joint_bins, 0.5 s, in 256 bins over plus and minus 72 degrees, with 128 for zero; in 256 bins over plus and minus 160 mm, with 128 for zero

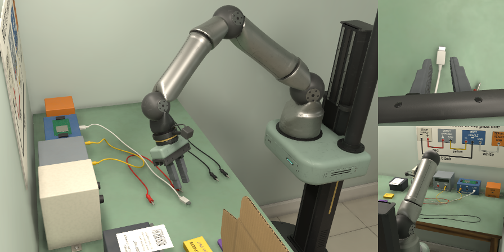R joints 12 48 39 87 -5 60 -104, 560 205 65, -23 34 -91, 82 57 0, 26. Torso joints 473. Base. Camera 874 1077 743, -31 -82 -48, -94 33 4

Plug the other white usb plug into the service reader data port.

133 133 129 133 135 117 131 67 128 128 128 128
